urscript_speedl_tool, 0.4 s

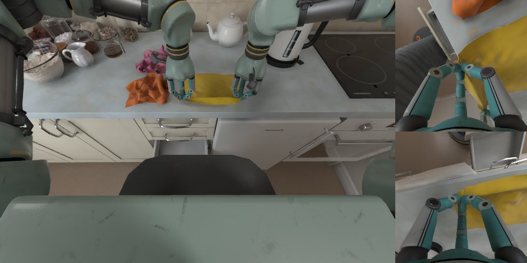R 158 392 379, -1 100 -5, -76 2 65, 0, tips 0 -9 147, 5 5 146, -5 5 145. L -54 392 378, 0 100 -5, -11 5 99, 0, tips 0 8 147, 5 -4 146, -7 -6 148. Base. Head 0 60. Camera 1384, 0 87 50, 100 0 0

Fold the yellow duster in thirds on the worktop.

speedl(in_tool([0.036, -0.031, 0.030, 0.04, 0.05, 0.00]), a=5) # right
rq_move(169) # right
set_thumb([0.000, 0.000, 0.000]) # right
set_index([0.000, 0.000, 0.000]) # right
set_middle([0.000, 0.000, 0.000]) # right
speedl(in_tool([0.005, -0.047, 0.030, 0.06, 0.02, -0.01]), a=5) # left
rq_move(164) # left
set_thumb([0.000, 0.000, 0.000]) # left
set_index([0.000, 0.000, 0.000]) # left
set_middle([0.000, 0.000, 0.000]) # left
set_base([0.000, 0.000, 0.000])
set_head([0.00, 0.00])
